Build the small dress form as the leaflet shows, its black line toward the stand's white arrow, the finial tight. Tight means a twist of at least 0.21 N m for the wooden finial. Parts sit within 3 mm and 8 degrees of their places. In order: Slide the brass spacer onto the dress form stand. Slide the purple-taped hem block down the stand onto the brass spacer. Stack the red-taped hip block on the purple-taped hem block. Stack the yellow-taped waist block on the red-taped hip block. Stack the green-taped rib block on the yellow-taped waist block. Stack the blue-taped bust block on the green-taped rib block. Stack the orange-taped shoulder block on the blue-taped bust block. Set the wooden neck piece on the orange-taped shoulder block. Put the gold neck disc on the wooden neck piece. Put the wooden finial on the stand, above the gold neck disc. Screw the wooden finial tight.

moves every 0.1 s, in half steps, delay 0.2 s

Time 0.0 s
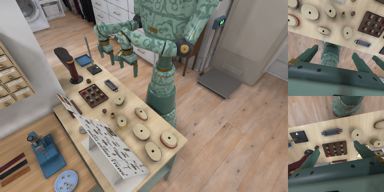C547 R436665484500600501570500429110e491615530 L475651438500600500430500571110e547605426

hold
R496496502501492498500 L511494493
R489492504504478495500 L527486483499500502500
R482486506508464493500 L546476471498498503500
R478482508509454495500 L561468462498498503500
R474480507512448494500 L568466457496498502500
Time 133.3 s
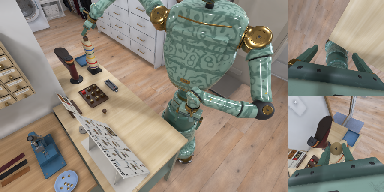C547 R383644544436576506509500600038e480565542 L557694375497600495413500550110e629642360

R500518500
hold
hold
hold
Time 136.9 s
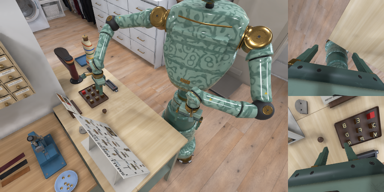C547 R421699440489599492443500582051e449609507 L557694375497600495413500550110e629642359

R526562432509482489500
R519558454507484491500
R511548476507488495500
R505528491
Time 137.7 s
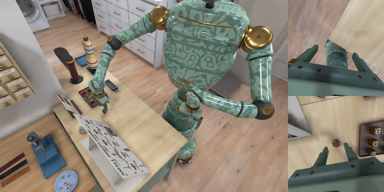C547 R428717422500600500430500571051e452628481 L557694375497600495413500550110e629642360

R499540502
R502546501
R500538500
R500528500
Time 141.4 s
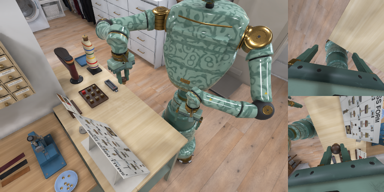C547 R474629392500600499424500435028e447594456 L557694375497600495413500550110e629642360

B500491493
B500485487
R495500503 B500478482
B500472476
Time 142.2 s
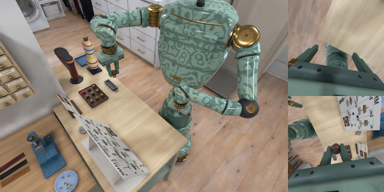C547 R456629409500600499418500442028e434594478 L538694385497600495418500557110e605642364

B499450457
B499447455
B499445453
B499443452
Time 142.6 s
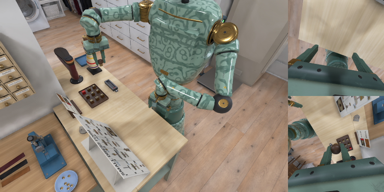C547 R437629431500600499413500451028e423594500 L516694399496600495424500565110e583642370

B498442451
B498443451
B498444452
B499446453
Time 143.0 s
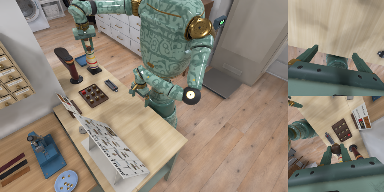C547 R412629469500600499406500466028e409594543 L485694425496600496436500577110e543642388

B499448455
B499451458
B499455462
B500459465
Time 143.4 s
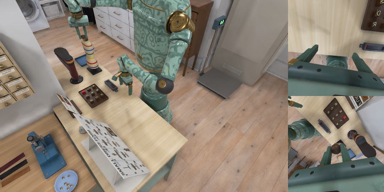C547 R396629504500600499402500479028e403594578 L462694450495600497447500585110e516642405

B500464469
B500469474
B500475479
B500481484
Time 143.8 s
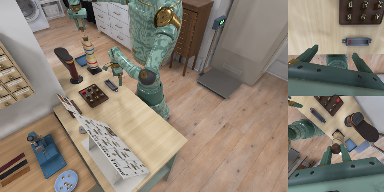C547 R388629531500600499401500489028e402594602 L448694471495600497456500590110e498642420

B500488489
B500494495
hold
hold
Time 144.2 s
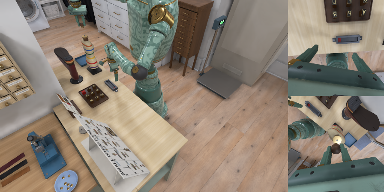C547 R385629543500600499400500493028e402594611 L442694480495600497459500591110e491642425

hold
hold
R498520503
R498540503
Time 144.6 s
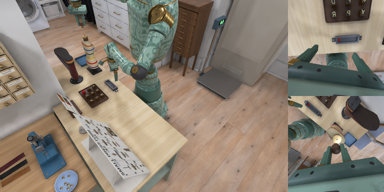C547 R385629543500600499400500493028e402594611 L443694480495600498459500591110e492642425

R498548503
R498542503
R499536502
R500530500
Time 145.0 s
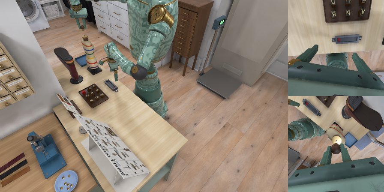C547 R384637544500600499400500493028e403600611 L442694480495600498459500591110e492642425

R500524500
R502520501
R502516501
R502512501500508500500
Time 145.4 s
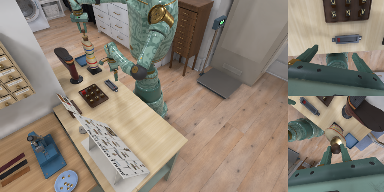C547 R384642544500600499400500493028e403604612 L442694480495600498459500591110e492642425

R500506500500544500500
R502504501500584500500
R502504501500604500500
R500504503501608498500
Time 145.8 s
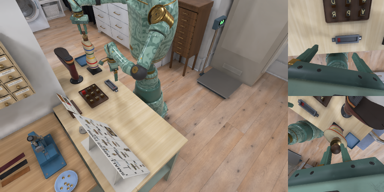C547 R384645544500600499401500514028e403603612 L443694480494600497459500591110e492642425

R500504503501610498500
R500504503501610498500
R500504503500608500500
R500504503500610500500
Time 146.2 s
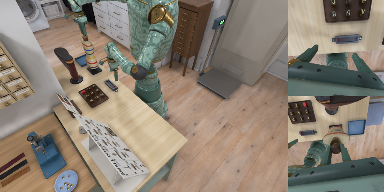C547 R384645543500600499440500580028e403598613 L443694480494600498459500591110e492642425

R500504503500610500500
R500504503498610499500
R500504503498610499500
R500504503500610500500
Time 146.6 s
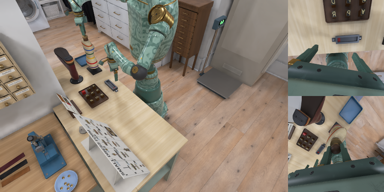C547 R384645543499600500514501599028e403592614 L443694480495600498459500591110e492642425

R500504503500610500500
R500504503500608500500
R500504503500610500500
R499504504498610499500
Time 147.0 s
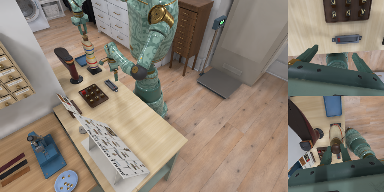C547 R384645543500600499580501560028e403588613 L443694480495600498459500591110e492642425

R499504504498610499500
R502504504500610500500
R502504504501610498500
R502504504501610498500
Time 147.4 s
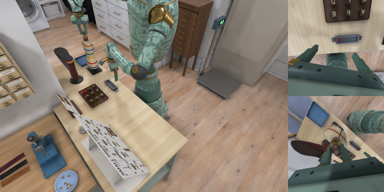C547 R384645543500600499600500495028e403584613 L443694480494600498459500591110e492642425

R502504504501610498500
R502504504501608498500
R502504504501610498500
R502504504500610497500
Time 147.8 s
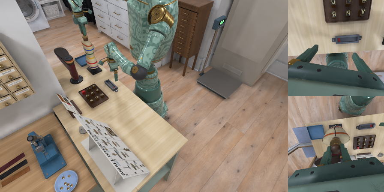C547 R384645543499600499559500419028e404578612 L443694480495600498459500591110e492642425

R502504504498608499500
R503504502498610499500
R503504502500610500500
R503504502500610500500
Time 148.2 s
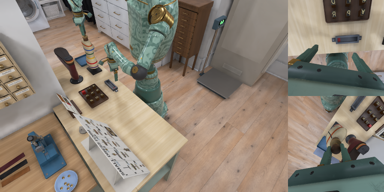C547 R384645543499600499484499401028e404573611 L443694480495600498459500591110e492642425

R503504502498610499500
R502504501498602499500
R502504501500566500500
R502504501500526500500
